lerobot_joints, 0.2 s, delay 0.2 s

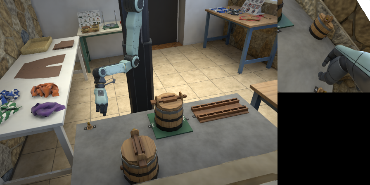R joints 38 7 98 22 -74 -52, 538 -265 133, 2 -17 -98, 98 17 -1, 11, tips 20 35 147, 21 78 148, 8 52 88, -13 49 78. Torso joints 759. Base. Camera 1534 -12 935, -83 -1 -56, 5 100 -8
{"j1.pos": 38.4, "j2.pos": 7.3, "j3.pos": 98.4, "j4.pos": 21.6, "j5.pos": -74.5, "j6.pos": -51.8, "grip.pos": 10, "thumb_x.pos": 19.9, "thumb_y.pos": 34.7, "thumb_z.pos": 147.2, "index_x.pos": 21.0, "index_y.pos": 78.1, "index_z.pos": 148.3, "middle_x.pos": 8.1, "middle_y.pos": 52.1, "middle_z.pos": 87.6, "ring_x.pos": -13.4, "ring_y.pos": 48.6, "ring_z.pos": 78.2, "t1.pos": 759.4, "forward.pos": 0.0, "left.pos": 0.0, "turn_left.pos": 0.0}

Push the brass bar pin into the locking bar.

{"j1.pos": 46.7, "j2.pos": 12.7, "j3.pos": 83.2, "j4.pos": 25.7, "j5.pos": -65.4, "j6.pos": -64.8, "grip.pos": 5, "thumb_x.pos": 20.9, "thumb_y.pos": 42.0, "thumb_z.pos": 146.3, "index_x.pos": 21.8, "index_y.pos": 71.0, "index_z.pos": 147.3, "middle_x.pos": 8.1, "middle_y.pos": 52.6, "middle_z.pos": 87.2, "ring_x.pos": -13.4, "ring_y.pos": 49.1, "ring_z.pos": 77.5, "t1.pos": 759.4, "forward.pos": 0.0, "left.pos": 0.0, "turn_left.pos": 0.0}
